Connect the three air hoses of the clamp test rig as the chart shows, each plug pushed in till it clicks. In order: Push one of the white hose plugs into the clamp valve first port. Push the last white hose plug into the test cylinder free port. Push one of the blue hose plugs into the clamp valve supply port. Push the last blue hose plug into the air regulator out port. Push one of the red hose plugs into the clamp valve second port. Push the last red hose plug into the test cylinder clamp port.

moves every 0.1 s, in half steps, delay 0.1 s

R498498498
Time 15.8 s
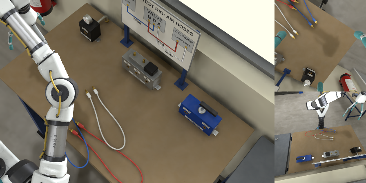C562 R410788458500600500425500566175t500404700i583548700m417548700e449756384

R498496498t500506500i495497500m505497500
R498490498t500512500i490494500m510494500
Rt500512500i490494500m510494500
R496492498t500511500i491495500m509495500
Rt500511500i490495500m510495500
R498496498t500511500i491495500m509495500
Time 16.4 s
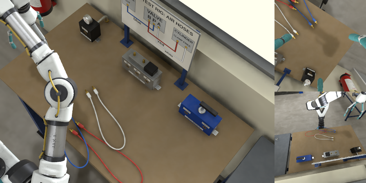C562 R409787458500600500425500566147t500421700i569540700m431540700e447755384

Rt500511500i491495500m509495500
Rt500511500i491494500m509494500
Rt500511500i491494500m509494500
Rt500511500i490494500m510494500
R497498496t500511500i490495500m510495500
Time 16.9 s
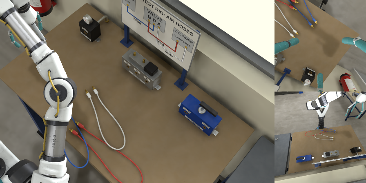C562 R410787458500600500425500566114t500438700i555532700m445532700e447755384

Rt500511500i490495500m510495500
Rt500512500i490494500m510494500
Rt500512500i490494500m510494500
Rt500512500i490494500m510494500
Rt500512500i489494500m511494500
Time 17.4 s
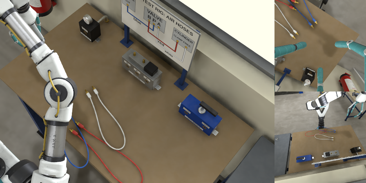C562 R409787457500600500425500566072t500459700i538522700m462522700e448755384

Rt500513500i489494500m511494500
Rt500512500i489494500m511494500
Rt500506500i495497500m505497500
Rt500503500i495497500m505497500
R498500498t500505498i494497498m506497498
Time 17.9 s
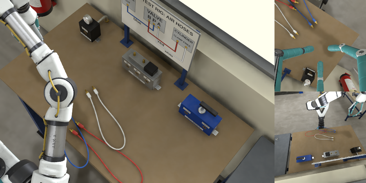C562 R409787457500600500425500566039t500476700i523514700m477514700e448755384

R500508498t500501500i497498500m503498500e500504500
R500520500t500499500e506518503
R502538500e511536507
R502552502e518554514
R502566502e526564517
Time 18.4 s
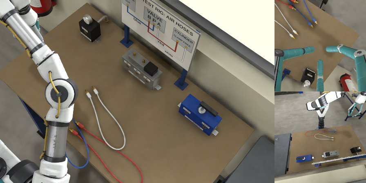C562 R410791458500600500425500566033t500477699i520512700m480512700e450760385

R500566500498500502500e528566518
R500558498e524558517
R500550498e520554515
R500550498e520554515
R498552500e520556517
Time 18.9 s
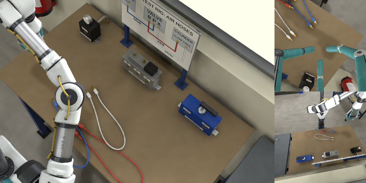C562 R410804458499600499425500566033t500477699i520512700m480512700e455772388

R498550500e520554517
R498546498e518550514
R496548498e520554517
R498546498e520552517
R498544498e520550517
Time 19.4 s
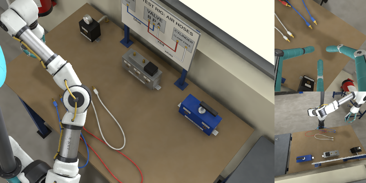C562 R410813458499600499425500566033t500477699i520512700m480512700e458780390

R497538496e518546514
R497538496e516544514
R497538496e516546514
R497532496502500498500e512544514
R495518493e509530509
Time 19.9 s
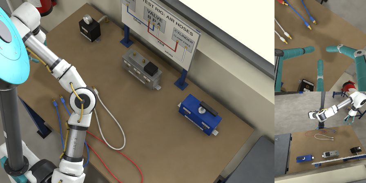C562 R410823458499600499425500566033t500477699i520512700m480512700e462791394

R493504493
R493496493
hold
hold
hold
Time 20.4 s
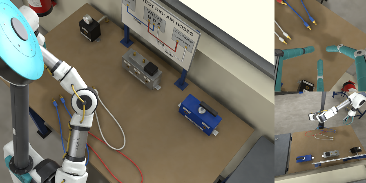C562 R409824457500600500425500566033t500477699i520512700m480512700e462792394

hold
hold
R500500500502502500500
R501498504504502502500
R505498509507504505500
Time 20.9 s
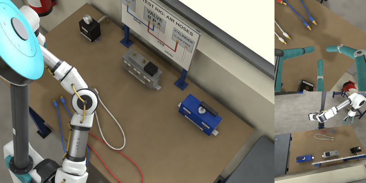C562 R409824457500600500425500567033t500477699i520512700m480512700e463792394

R508496515511508507500
R511494522515510510500
R514492530521514513500
R520488535524516517500
R523486539528518522500
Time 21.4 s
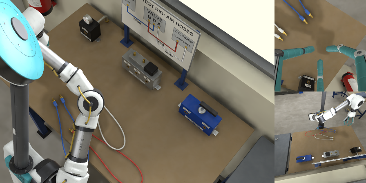C562 R412823463493599512431486571033t500477699i520512700m480512700e470793393

R529482544531518524500e577516479
R531476546535520526500e584518472
R535472545539522531500e595524467
R541466543542522535500e603532462
R545462542544520538500e608538455
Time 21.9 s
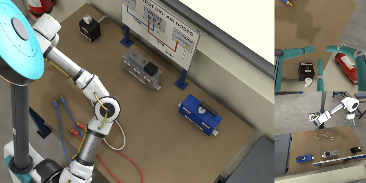C562 R417818475478590538448456573033t500477699i520512700m480512700e488797387

R548458536546518538500e611544447
R551452530550514538500e613546437
R558450523559508531500e613554431
R566450520568498516500e612564425
R565454516577488493500e599572432
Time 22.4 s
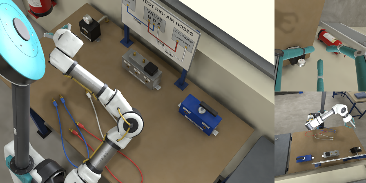C562 R429807484464562570468422553033t500477699i520512700m480511700e510806374

R555462513583482468500e580564439
R541472509582478444500e560560455
R528478505580478425500
R514482500579478411500
R501484492578480403500
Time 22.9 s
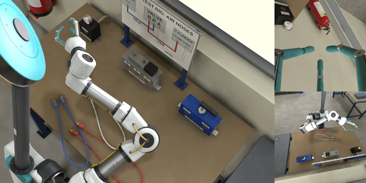C562 R439799487468528591433426500033t500477699i520512700m480511700e522816365

R486488480577482397500
R474488469577482395500
R459486455577482395500
R451484444579480397500
R442480430578478403500e526538471
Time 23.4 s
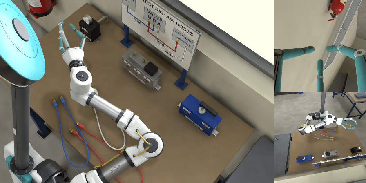C562 R435795482468503595406492468033t500477699i520512700m480511700e526821362

R435478420578476409500e526530465
R434480411575472417500e525522459
R437488410568466422500e526514451
R448502413557462426500e525506445
R463524423543464431500
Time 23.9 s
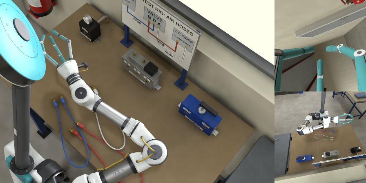C562 R420789462442481580434569469033t500477699i520511700m480511700e531825353

R484546436528468433500
R500566448516472435500e519502446
R519578460506478436500e517500448
R538590472498484437500e514496449
R557600483494492437500e512498453
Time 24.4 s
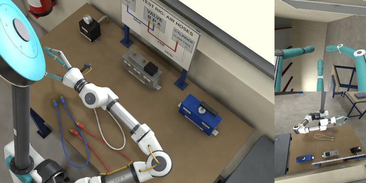C562 R419802451425499566474592471033t500477699i520511700m480511700e534824343

R570604488489496438500e512500455
R582602492485502442500e509498459
R590598493483506445500e507496461
R597592494482510449500e507498461
R599584494482512453500e506500465
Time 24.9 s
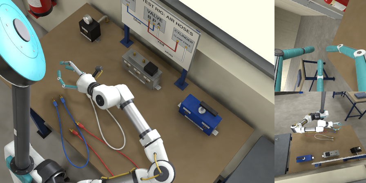C562 R437827449433537564515592463033t500477699i520511700m480511700e537822333

R597574494481512457500e503496472
R594562493482514464500e503498474
R585552494484512468500e503496474
R573540493485512474500e502498480
R561532493487510478500e502500486
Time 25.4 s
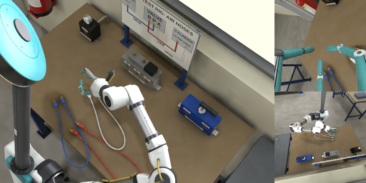C562 R458842447451559564532581451033t500477699i520511700m480511700e537822327

R545524493490508485500
R531516496493506489500
R517508496497504494500
hold
hold
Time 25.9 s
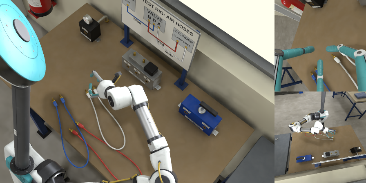C562 R465846446458565563536576446033t500477699i520511700m480511700e537821326

hold
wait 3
R494496501
hold
hold
hold
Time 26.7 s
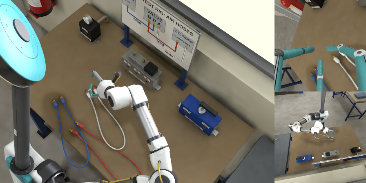C562 R465846446458565563536576446033t500477699i520511700m480511700e537821326

R498500500
R501512494
R505530489
R515558476500502500500
R520584466
R523598461500502498500
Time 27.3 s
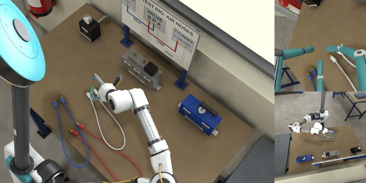C562 R467854443458565563536576445033t500477699i520511700m480511700e539826321

R523600462
R516580472
R508558481498502500500e504528470
R503532490
R499514496
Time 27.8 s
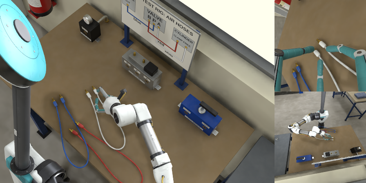C562 R471870438459566563535575445033t500477699i520511700m480511700e540834313

hold
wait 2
R495502507i499499500m501499500
R492506513t500504499i493496498m507496498
R487514527500498500500t500502500i498499500m502499500
R482522534t500501500i498499500m502499500
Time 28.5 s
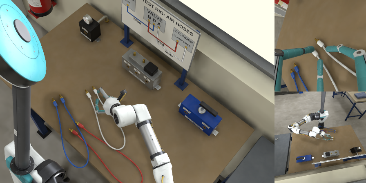C562 R471871439459566563535575444026t500479699i516509699m484509699e540834315

R479528538t500505499i494497498m506497498
R481530536502498498500t500501500i499499500m501499500
R485530526t500504499i495497498m505497498
R488530517t500498501i504502501m496502501
R493528511500500500500t500499501
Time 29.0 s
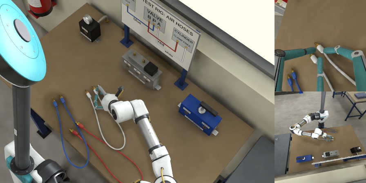C562 R468876445459566563536575445019t500482699i513507698m487507698e540835322

R493524507
R493520505i501501501m499501501
R496514501
R496508500
hold
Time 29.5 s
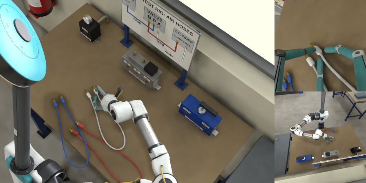C562 R467881447458566563536576445024t500481700i516508699m484508699e540838324

hold
Ri501503501m499503501
R496502501i501504501m499504501
Rm499505501
Rt500505500i496500501m504500501
R494498503
R494500503t500505500i495499500m505500500
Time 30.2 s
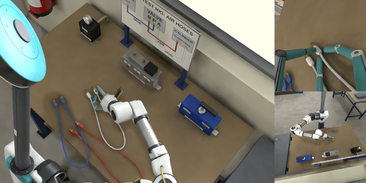C562 R467882447458566563536576445016t500485700i513506700m487506699e540838324

R494502503t500505500i495499500m505499500
R496506501t500505500i495499500m505498500
R496508500t500499500i496498500e500502496
R496510500i499500500m505498500
R496510500t500501499m505498500
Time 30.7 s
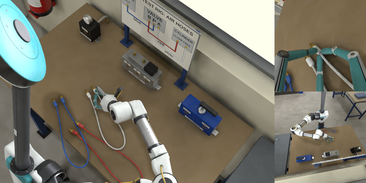C562 R467882447458565563536576446010t500485700i509503700m491503700e540838324

Rm506499500
R498508502i497501499m503501499
Rt500508497i491499497m508498497
Rt500510497i489497497m510497496
hold
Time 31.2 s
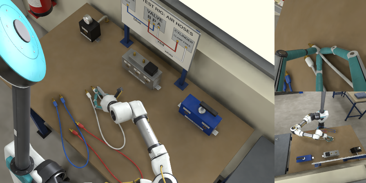C562 R467883447458565563536576446008t500484700i508502699m493501699e540837324

hold
Ri491498497
R496504500
R496500500
R496488500
